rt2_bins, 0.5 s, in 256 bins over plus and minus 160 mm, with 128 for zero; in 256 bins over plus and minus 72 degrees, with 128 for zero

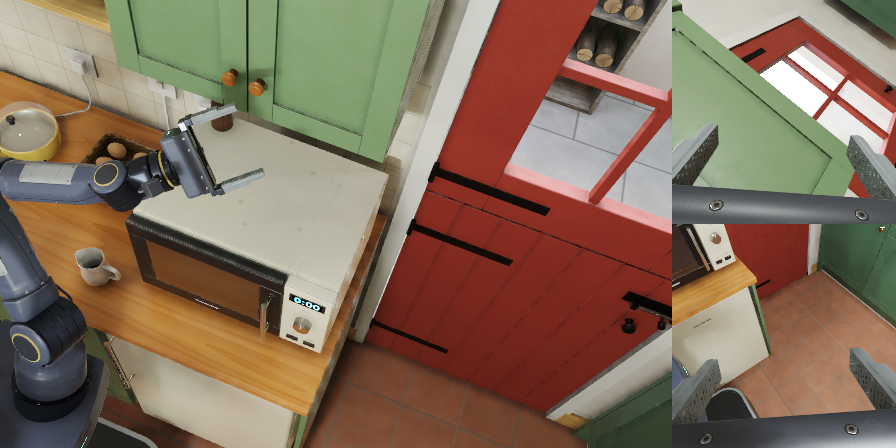R 370 -281 1355, 41 65 -64, 85 -53 1, 110. L 358 488 1560, 77 54 33, 53 -25 -81, 110. Camera 649 -112 2327, -10 55 -83, 93 35 12

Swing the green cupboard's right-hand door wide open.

0 128 128 128 128 128 128 0 81 174 104 135 152 173 0
